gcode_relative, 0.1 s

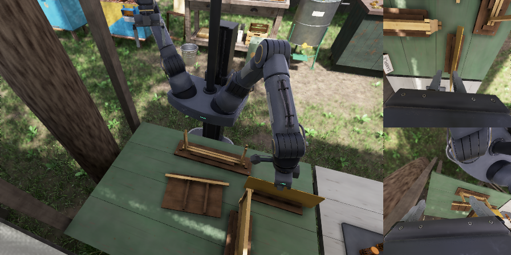R 206 -216 449, 24 17 -96, -57 82 0, 110. L 459 521 205, -7 21 -97, -98 -21 3, 26. Base. Camera 868 404 845, -56 -35 -75, -51 86 -2

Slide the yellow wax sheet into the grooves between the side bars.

T1 G91 G1 X0.0 Y0.5 Z0.1
T2 G91 G1 X-10.9 Y9.5 Z-5.0 A-3.4 B-0.6 C-0.1 S26.1
